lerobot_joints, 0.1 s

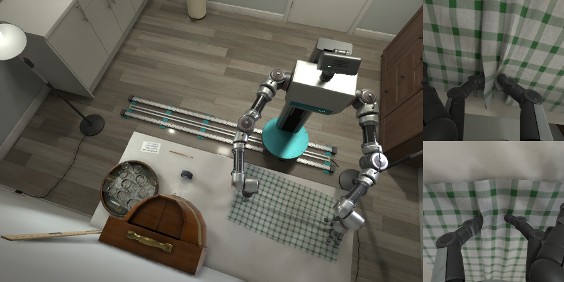R joints 86 20 -91 34 -91 85 14, 745 -246 799, 2 0 -100, -100 0 -2, 36, tips 0 -27 145, 23 103 129, 0 26 146, -23 98 133. L joints 82 19 -80 48 77 -86 28, 783 279 801, 8 -1 -100, -100 0 -8, 13, tips 0 15 145, 23 -102 129, 0 -15 146, -23 -103 129. Torso joints 563. Base. Camera 1069 -324 2272, -37 -15 -92, -31 95 -3
{"right_j1.pos": 86.2, "right_j2.pos": 20.1, "right_j3.pos": -91.0, "right_j4.pos": 34.4, "right_j5.pos": -90.6, "right_j6.pos": 84.6, "right_j7.pos": 14.5, "right_grip.pos": 29, "right_thumb_x.pos": 0.0, "right_thumb_y.pos": -27.4, "right_thumb_z.pos": 144.9, "right_index_x.pos": 23.0, "right_index_y.pos": 102.9, "right_index_z.pos": 128.7, "right_middle_x.pos": 0.0, "right_middle_y.pos": 26.5, "right_middle_z.pos": 146.3, "right_ring_x.pos": -23.0, "right_ring_y.pos": 97.7, "right_ring_z.pos": 133.4, "left_j1.pos": 81.8, "left_j2.pos": 19.2, "left_j3.pos": -79.8, "left_j4.pos": 48.5, "left_j5.pos": 77.4, "left_j6.pos": -86.3, "left_j7.pos": 28.4, "left_grip.pos": 10, "left_thumb_x.pos": 0.0, "left_thumb_y.pos": 15.2, "left_thumb_z.pos": 145.0, "left_index_x.pos": 23.0, "left_index_y.pos": -102.1, "left_index_z.pos": 129.0, "left_middle_x.pos": 0.0, "left_middle_y.pos": -15.1, "left_middle_z.pos": 146.4, "left_ring_x.pos": -23.0, "left_ring_y.pos": -102.8, "left_ring_z.pos": 129.1, "t1.pos": 563.5, "forward.pos": 0.0, "left.pos": 0.0, "turn_left.pos": 0.0}

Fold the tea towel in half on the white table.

{"right_j1.pos": 86.1, "right_j2.pos": 20.1, "right_j3.pos": -91.1, "right_j4.pos": 34.4, "right_j5.pos": -90.6, "right_j6.pos": 84.4, "right_j7.pos": 14.5, "right_grip.pos": 22, "right_thumb_x.pos": 0.0, "right_thumb_y.pos": -22.4, "right_thumb_z.pos": 144.9, "right_index_x.pos": 23.0, "right_index_y.pos": 102.9, "right_index_z.pos": 128.6, "right_middle_x.pos": 0.0, "right_middle_y.pos": 22.3, "right_middle_z.pos": 146.3, "right_ring_x.pos": -23.0, "right_ring_y.pos": 101.6, "right_ring_z.pos": 129.5, "left_j1.pos": 82.0, "left_j2.pos": 18.2, "left_j3.pos": -79.9, "left_j4.pos": 46.3, "left_j5.pos": 77.5, "left_j6.pos": -86.1, "left_j7.pos": 27.3, "left_grip.pos": 4, "left_thumb_x.pos": 0.0, "left_thumb_y.pos": 10.2, "left_thumb_z.pos": 145.0, "left_index_x.pos": 23.0, "left_index_y.pos": -102.2, "left_index_z.pos": 128.9, "left_middle_x.pos": 0.0, "left_middle_y.pos": -11.1, "left_middle_z.pos": 146.4, "left_ring_x.pos": -23.0, "left_ring_y.pos": -102.5, "left_ring_z.pos": 129.2, "t1.pos": 563.4, "forward.pos": 0.0, "left.pos": 0.2, "turn_left.pos": 0.0}
